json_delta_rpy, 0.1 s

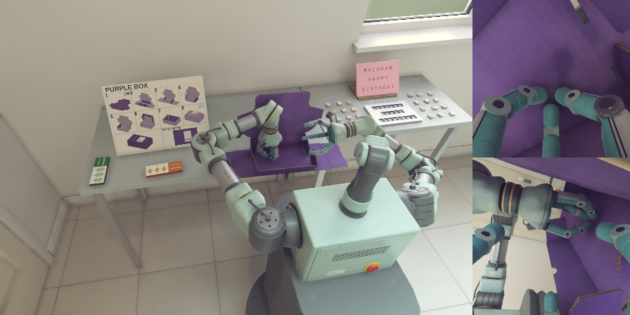R 468 -62 920, 4 99 -16, -22 -15 -96, 109, tips 0 -63 147, 54 29 147, -55 31 146. L 500 81 818, 3 -6 -100, 19 98 -5, 11, tips 0 14 146, 12 -7 147, -12 -7 147. Base. Camera -358 354 1724, 69 -10 -72, -16 -99 -2

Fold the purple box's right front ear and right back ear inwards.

{"right": {"position": {"x": -2.7, "y": -1.3, "z": -3.0}, "rotation": {"roll": 0.0, "pitch": -2.4, "yaw": 0.2}, "grip": 0.78}, "left": {"grip": 0.11}}
